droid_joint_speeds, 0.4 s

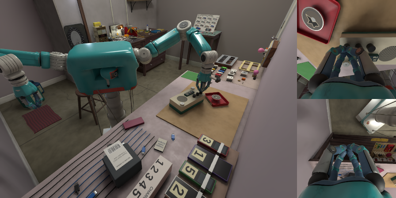R joints 105 90 -84 124 113 -88 -33, 367 -321 176, 0 1 -100, 3 100 1, 5, tips 0 -9 124, 9 0 124, 0 9 123, -9 0 123. L joints 41 122 -57 104 -65 69 -24, 310 602 99, 2 1 -100, 93 -35 1, 0, tips 0 6 123, 6 0 123, 0 -5 123, -6 0 123. Torso joints 338. Base. Camera 984 138 598, -79 13 -60, 18 98 -2

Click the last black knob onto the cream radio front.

[-0.01, 0.03, 0.00, 0.01, 0.00, 0.01, -0.02, 0.97, 0.000, 0.000, 0.000, 0.000, 0.000, 0.000, 0.000, 0.000, 0.000, 0.000, 0.000, 0.000, 0.05, 0.08, 0.08, 0.00, 0.06, 0.13, -0.01, 1.00, 0.000, -0.024, -0.033, -0.028, 0.000, -0.055, 0.000, 0.029, -0.055, 0.027, 0.000, -0.053, 0.001, 0.000, 0.000, 0.000]
